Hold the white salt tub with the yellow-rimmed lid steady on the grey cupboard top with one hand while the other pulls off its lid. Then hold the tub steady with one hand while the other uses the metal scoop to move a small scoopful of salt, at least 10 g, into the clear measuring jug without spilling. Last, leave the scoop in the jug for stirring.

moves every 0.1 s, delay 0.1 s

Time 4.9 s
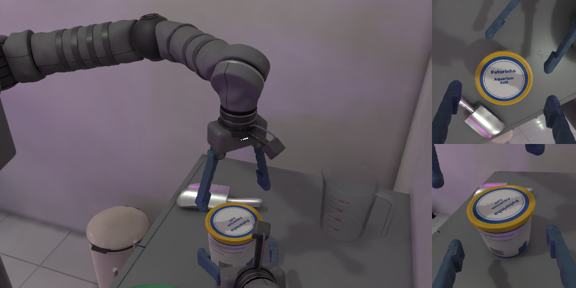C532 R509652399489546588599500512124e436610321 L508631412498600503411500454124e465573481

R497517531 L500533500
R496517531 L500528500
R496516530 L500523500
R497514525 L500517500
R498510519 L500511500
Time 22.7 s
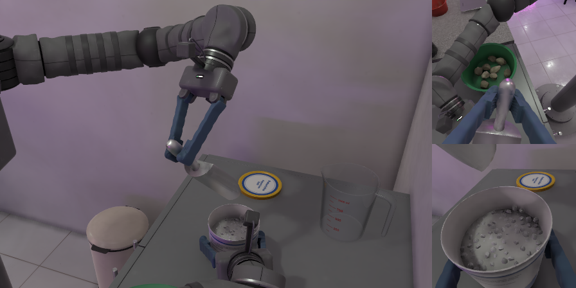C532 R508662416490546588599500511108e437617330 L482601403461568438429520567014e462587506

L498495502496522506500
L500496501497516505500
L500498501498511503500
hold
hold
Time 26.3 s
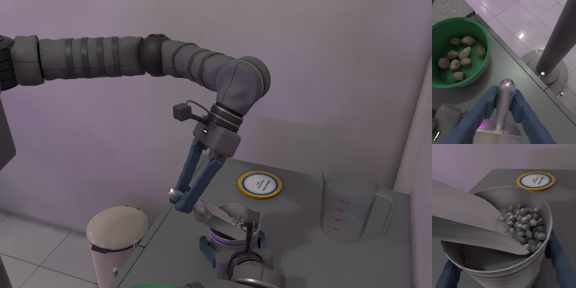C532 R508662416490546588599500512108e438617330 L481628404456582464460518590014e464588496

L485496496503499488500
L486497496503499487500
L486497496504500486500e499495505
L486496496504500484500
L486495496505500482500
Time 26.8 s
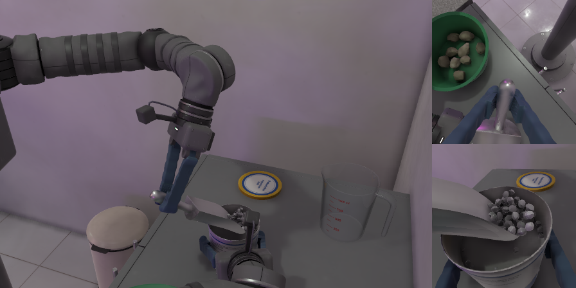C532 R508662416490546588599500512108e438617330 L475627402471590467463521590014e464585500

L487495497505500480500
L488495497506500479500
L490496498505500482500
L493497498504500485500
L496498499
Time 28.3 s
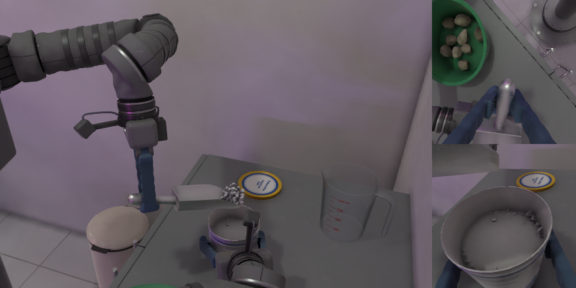C532 R508662416490546588599500512108e437617330 L468625400506597476471524593014e464576498

L503499500
L505498501
L510497501500499500500
L515496502500497500500
L521495502499496500500
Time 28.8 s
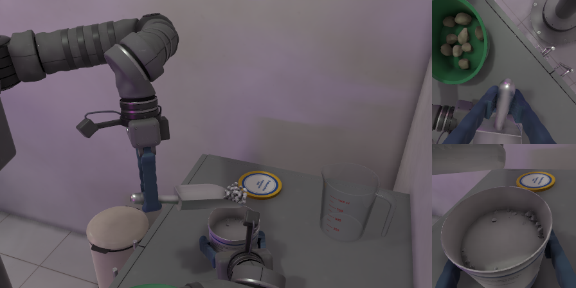C532 R508662416490546588599500512108e437617330 L469625400506597476471524593014e464576498

L526494502499496499500
L531494503499495499500
L534493503499495499500
L536494504499494499500
L537494504499493499500
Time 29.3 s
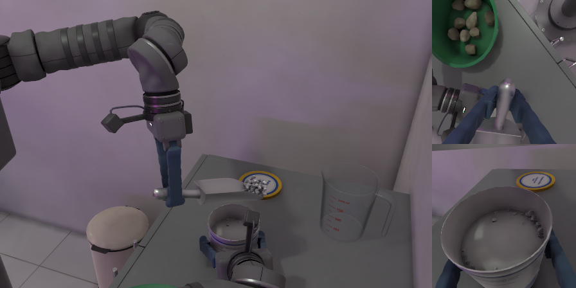C532 R508662416490546588599500511108e437617330 L479623401507597475465525590014e463575499

L538495504499493499500
L539496504499493499500
L540497505499493498500
L541498505499492498500
L542499505499492498500e502504492
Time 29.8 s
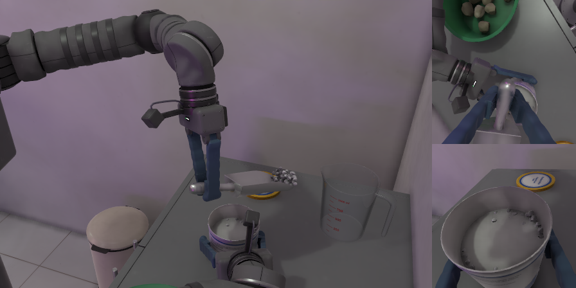C532 R508662416490546588599500511108e437617330 L497621403509596474456527586014e464574497

L542500505499492498500
L542500505499493498500
L542499506499493498500
L542499506499493498500
L542500506499492498500
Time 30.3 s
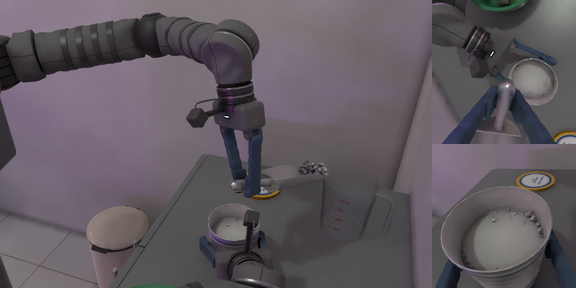C532 R508662416490546588599500511108e438617330 L516621405514596474447529580014e464575492

L542500506499492498500
L542500505499492498500
L540499505499493498500
L537499505499494498500
L531499504499495498500
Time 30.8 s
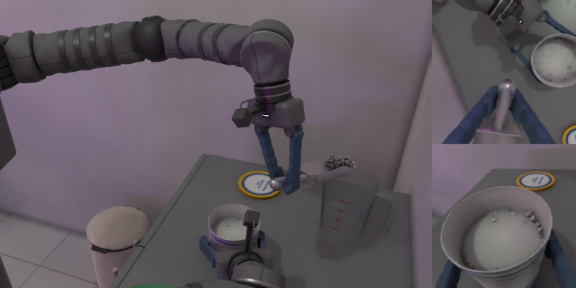C532 R508662416490546588599500511108e438617330 L532621407517595474440531574014e465574484

L526499504500496499500
L518499503500496499500
L512499502
hold
L503500500
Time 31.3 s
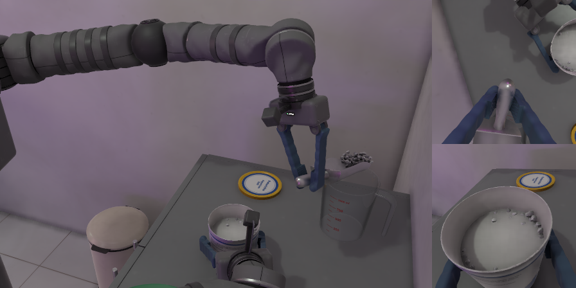C532 R508662416490546588599500511108e438617330 L544621409520595474435532569014e466573476

hold
hold
hold
L501498500498499501500
L503496499495498502500
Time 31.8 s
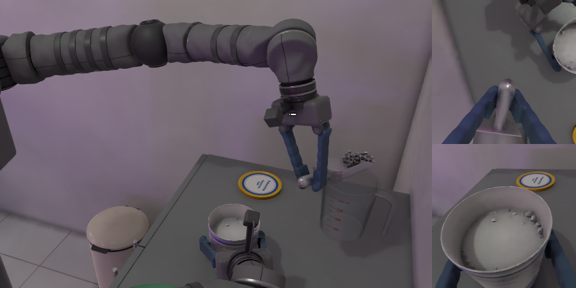C532 R508662416490546588599500511108e438617330 L545621409520594474435533568014e466573475

L506493498489495504500
L509491498485493505500
L511489499482492506500
L512488500480491506500
L513488501480491505500
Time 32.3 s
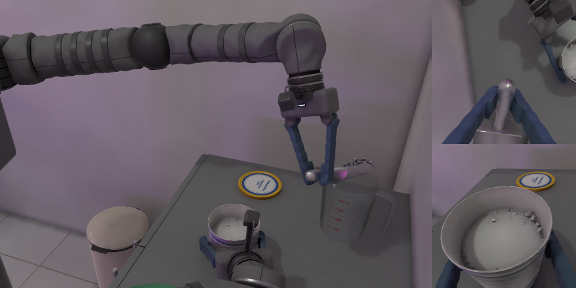C532 R508662416490546588599500511108e438617330 L548618408516589458427539556014e466575475

L513489502480490505500
L513490504480491505500
L512490506479491505500
L511490509479491504500
L511491511479491503500
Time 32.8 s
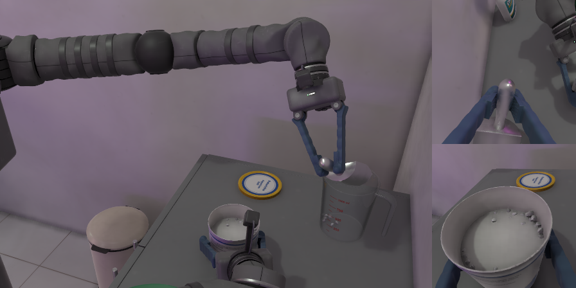C532 R508662416490546588599500511108e438617330 L553613410516574435417546532014e466581481

L511491513479491502500
L511491514479491502500
L510491516479491501500
L509492516478491501500
L508494517478492500500
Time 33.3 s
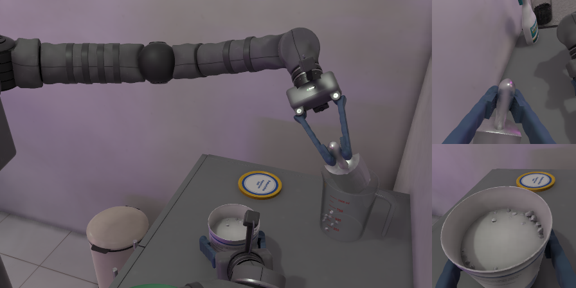C532 R508662416490546588599500511108e437617330 L557610415523554419413549508014e465592493

L507495517478492499500e488541521
L505495518479492499500
L504495518479492498500
L502496519479492498500
L501497519478492497500
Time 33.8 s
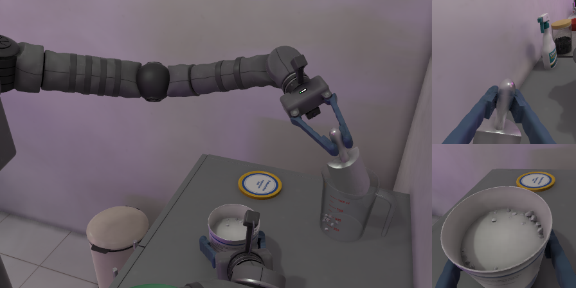C532 R508662416490546588599500512108e437617330 L560607423535524409414547479014e460608503

L499498520478492496500
L498500520479492495500
L497502520479492495500
L497504520479492495500
L496506520479492494500
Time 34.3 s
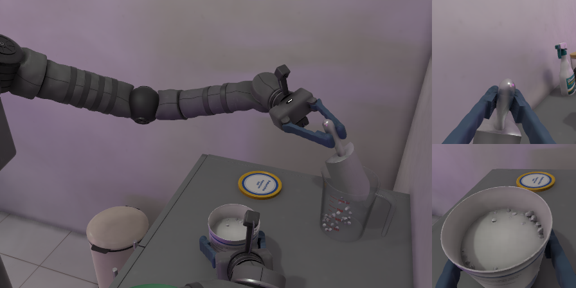C532 R508662416490546588599500512108e437617330 L560607431546493412421541455014e451627507

L496507520479492493500
L495509518480493493500
L495510516482493494500
L496509512486495495500
L498506507492496498500
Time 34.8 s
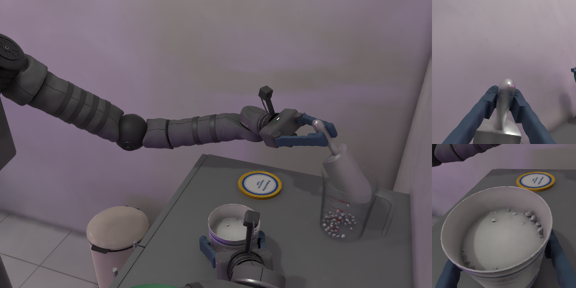C532 R508662416490546588599500511108e437617330 L558610439553466422429533438014e442644500

L503504498500498502500
L507504490508500506500
L512504484514501509500
L514506482517502512500
L515509481518501513500
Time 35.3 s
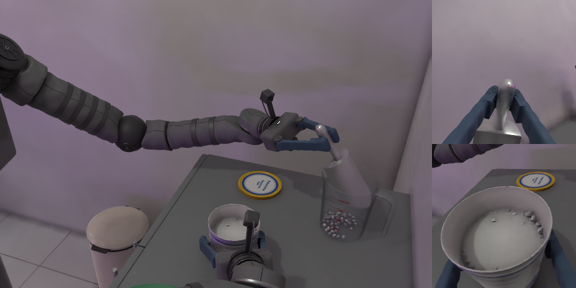C532 R508662416490546588599500512108e437617330 L560613437556472422429532437014e441645499

L515512481518501513500
L515514481519501513500
L515515483519501513500
L514517485519501513500
L513518487517501512500
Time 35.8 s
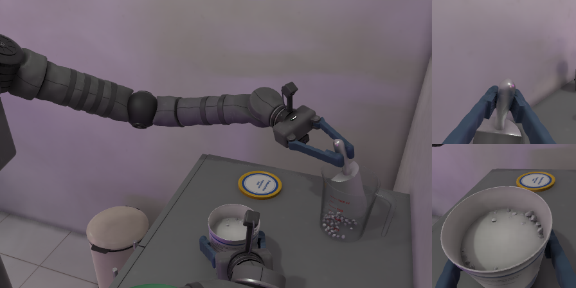C532 R508662416490546588599500512108e437617330 L566617429557501418422533447014e450630506

L511517488515501511500
L508515490513501509500
L506514492511501508500
L505513494510500507500
L504513494509500507500
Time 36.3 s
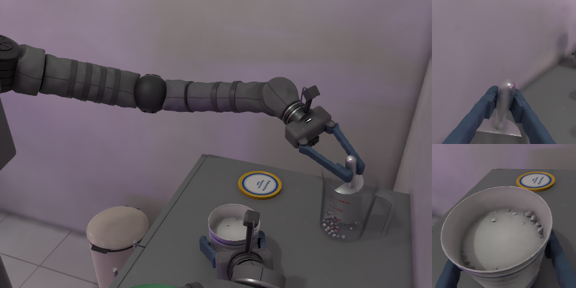C532 R508662416490546588599500512108e438617330 L571625424553529420416531456014e457617503

L504512494509500506500
L503510496507501505500
L502508497506500504500
L501507500503500503500
hold
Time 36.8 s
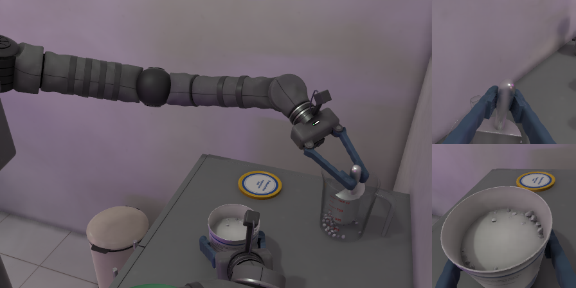C532 R508662416490546588599500512108e438617330 L572628421550541424414530459014e461610498

hold
hold
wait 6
L500500500500500500500
hold
hold
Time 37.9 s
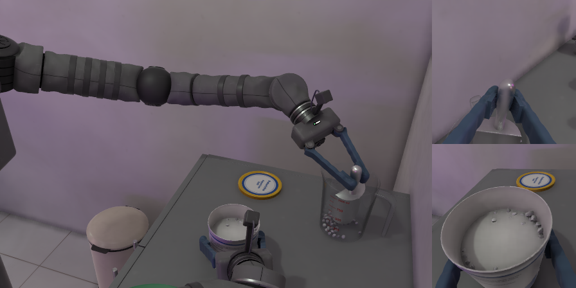C532 R507662416490546588599500512108e438617330 L572628421550542424413529460014e461609497

hold
hold
L500500500
hold
hold
hold
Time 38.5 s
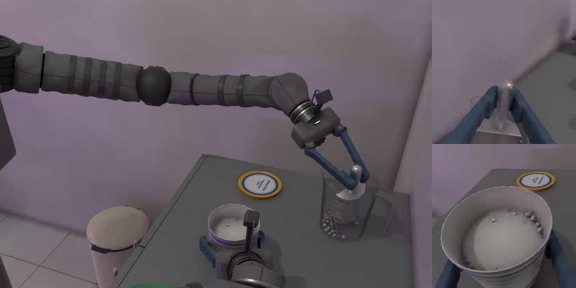C532 R508662416490546588599500512108e437617330 L572628421550542424413530460014e461609497

R500500500500500500516 L500500500500500500524
R500499499 L500501501
R501497495 L498501503
R502494489 L496501507500500501500
R503489479 L493495511
R504483471 L490489516500500501532
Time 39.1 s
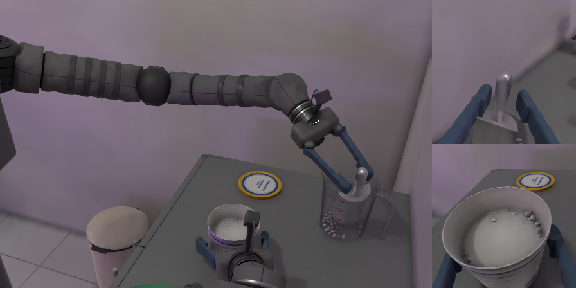C532 R508662415490546588599500512124e437616329 L572628422550542424413529460038e461609499

R504479465 L488481519
R504476463 L486475520
R504472465 L486469521
R503466469 L486464521
R502460475 L487463520
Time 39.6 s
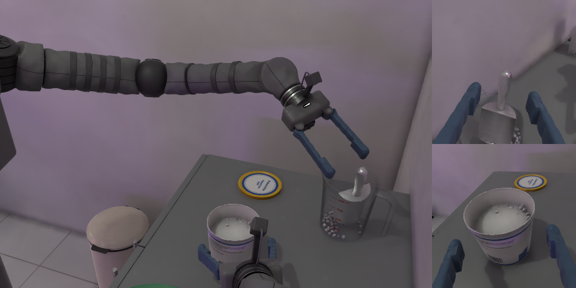C532 R510653401490546588599500511124e436611321 L567620430550542424413529459070e458608509

R502457480 L488464518
R502462486 L490471514
R501471490 L493480510
R501484495
R500493498 L499495502
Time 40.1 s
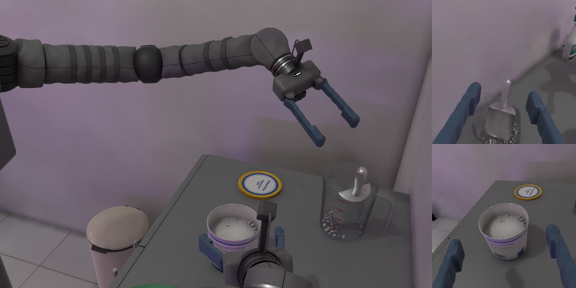C532 R510637393490546588599500511124e436602316 L562607437550542424413529459070e455602518

hold
hold
hold
hold
hold
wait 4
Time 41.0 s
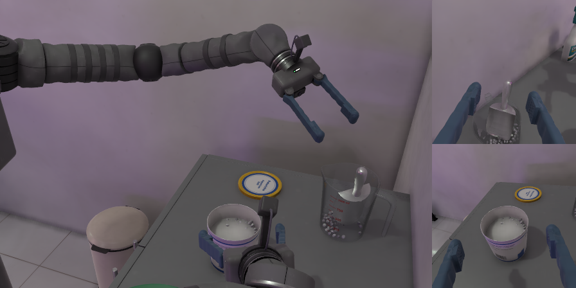C532 R510635392490546588599500512124e436601316 L562606438549542424413529460070e455601518

hold
hold
hold
hold
hold
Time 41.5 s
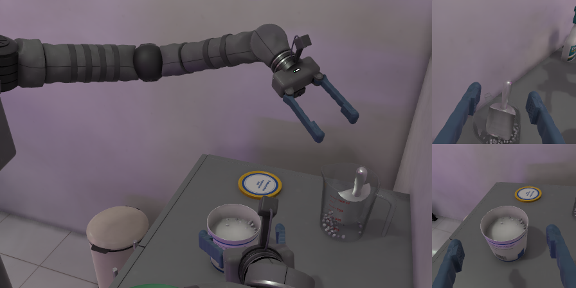C532 R510635392490546588599500512124e436601316 L562606438549542424413529460070e455601518

hold
hold
hold
hold
hold
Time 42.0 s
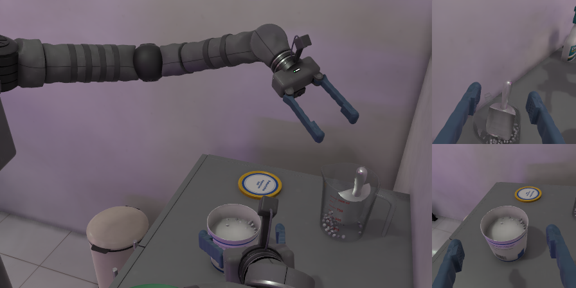C532 R510635392490546588599500512124e436601316 L562606438549542424413529460070e455601518

done
